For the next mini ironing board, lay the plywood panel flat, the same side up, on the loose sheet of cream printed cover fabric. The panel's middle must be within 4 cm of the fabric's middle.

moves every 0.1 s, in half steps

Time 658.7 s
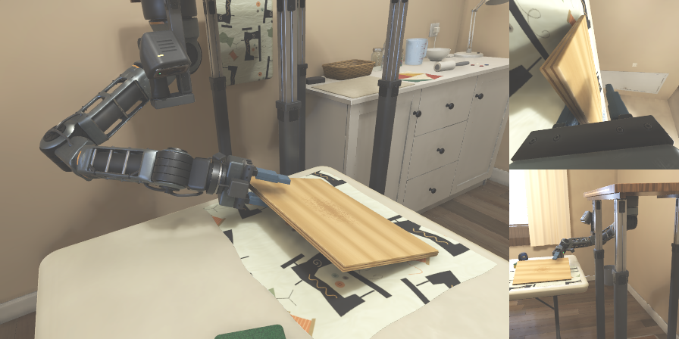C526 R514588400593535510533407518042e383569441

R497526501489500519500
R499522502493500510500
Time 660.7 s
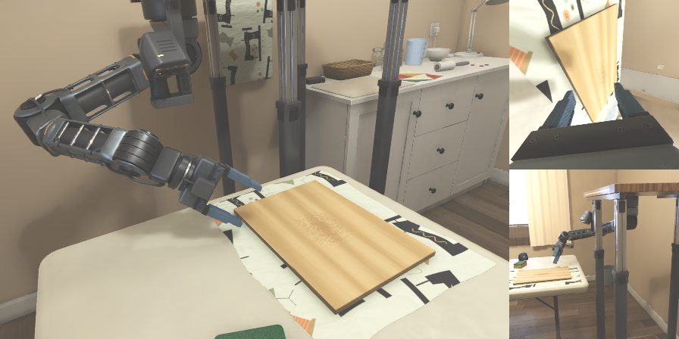C526 R495587390582557503553421529076e374553441

R491414496490500522522e493394477
R496404498489500523500e503382475
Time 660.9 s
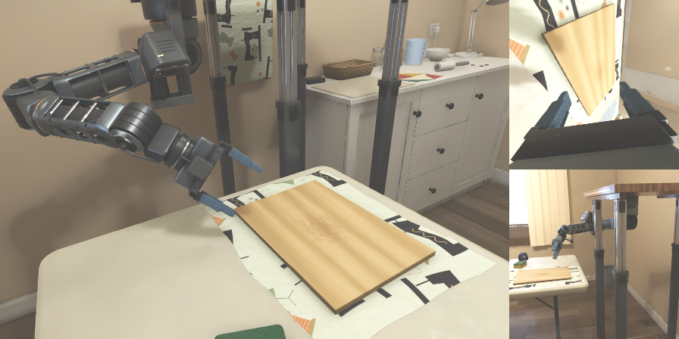C526 R494578389577563501560427532093e374542438

R499408502488500521500e507386481
R501438503492500512500
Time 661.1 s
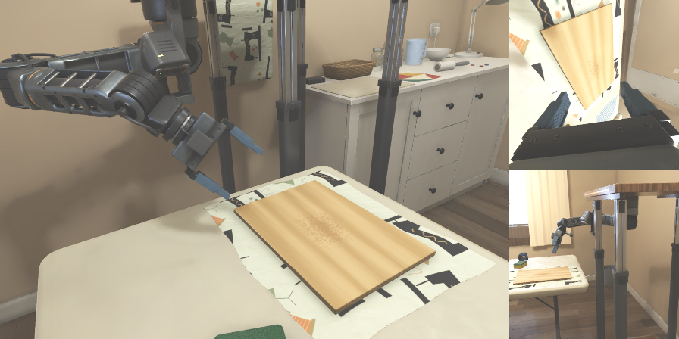C526 R494569389573569498565433535094e374529436

hold
hold
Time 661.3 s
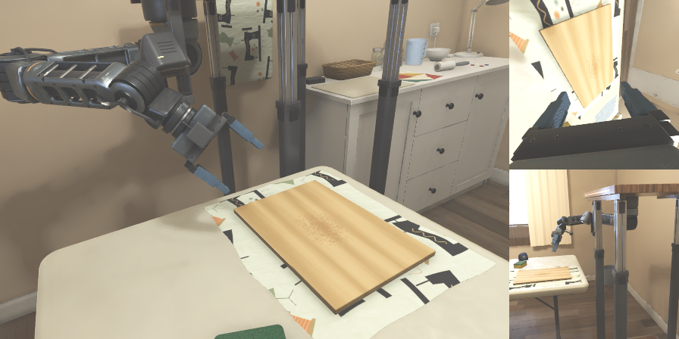C526 R494568389572569498565433535094e374526436

R501498503
hold
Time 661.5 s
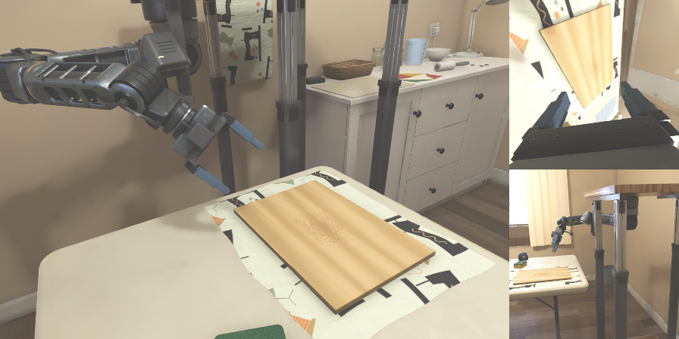C526 R494568389572569498565433535094e374526436

hold
hold
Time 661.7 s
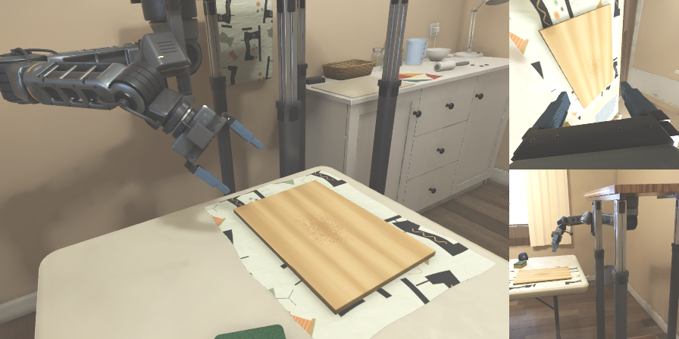C526 R494568389572569498565433535094e374526436

hold
hold
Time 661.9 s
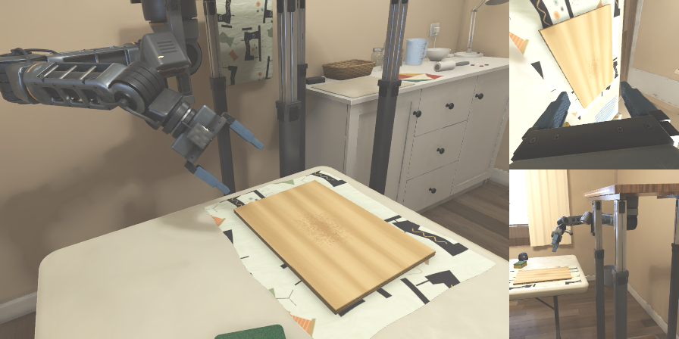C526 R494568389572569498565433535094e374526436

hold
hold
